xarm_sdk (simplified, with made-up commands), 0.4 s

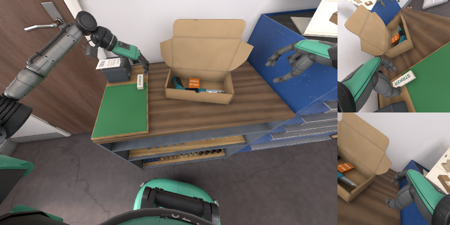R 576 -255 925, 27 21 -94, 93 20 31, 50, tips 15 15 124, 24 79 126, 7 80 125, -10 40 66, -22 39 59. L 587 266 860, 10 4 -99, -35 94 0, 53, tips 15 -13 125, 24 -81 126, 6 -81 126, -10 -40 66, -21 -39 60. Base. Head 12 42. Camera 185 18 1179, 54 15 -83, 20 -98 -5
right.set_servo_cartesian([576.1, -254.5, 925.1, 161.7, -7.8, 104.9])
right.set_gripper_position(439)
right.move_thumb(15.0, 14.6, 124.4)
right.move_index(23.7, 79.0, 125.7)
right.move_middle(6.7, 79.5, 125.3)
right.move_ring(-10.2, 40.2, 66.1)
right.move_little(-21.8, 38.9, 59.5)
left.set_servo_cartesian([586.7, 265.5, 860.5, 180.0, 6.3, -159.8])
left.set_gripper_position(471)
left.move_thumb(14.8, -12.8, 124.6)
left.move_index(23.6, -80.7, 125.7)
left.move_middle(6.4, -81.2, 125.7)
left.move_ring(-9.7, -40.2, 65.9)
left.move_little(-21.4, -39.1, 59.9)
base.move(0.0, 0.0, 0.0)
head.move(12.0, 42.0)

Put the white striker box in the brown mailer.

right.set_servo_cartesian([576.2, -254.9, 924.9, 161.7, -7.8, 104.9])
right.set_gripper_position(440)
right.move_thumb(15.1, 14.8, 124.5)
right.move_index(23.7, 79.6, 125.7)
right.move_middle(6.8, 79.9, 125.2)
right.move_ring(-10.2, 40.3, 65.8)
right.move_little(-21.5, 38.9, 59.5)
left.set_servo_cartesian([588.5, 264.2, 854.6, 179.8, 6.5, -159.9])
left.set_gripper_position(425)
left.move_thumb(14.8, -15.8, 124.5)
left.move_index(23.6, -79.2, 125.7)
left.move_middle(6.4, -78.7, 125.7)
left.move_little(-21.2, -39.2, 59.5)
base.move(0.0, 0.2, 0.0)
